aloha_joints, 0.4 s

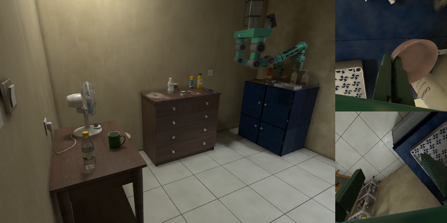R joints -5 -5 94 29 106 164 111, 496 -190 1127, 0 0 -100, 0 100 0, 104. L joints 0 -3 64 43 143 103 74, 602 255 970, 32 9 -94, 91 26 33, 4. Torso joints 371. Base. Camera -976 -2376 1381, 1 95 -32, 100 -1 0
[-0.004, -0.057, 1.119, 0.747, 2.491, 1.793, 1.286, 0.04, -0.091, -0.092, 1.636, 0.514, 1.851, 2.856, 1.942, 1.00, 0.371, 0.000, 0.000, 0.000]

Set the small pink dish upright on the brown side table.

[-0.058, -0.323, 1.246, 0.943, 2.431, 1.887, 1.288, 0.00, -0.092, -0.092, 1.633, 0.518, 1.852, 2.854, 1.944, 1.00, 0.371, 0.000, 0.000, 0.000]
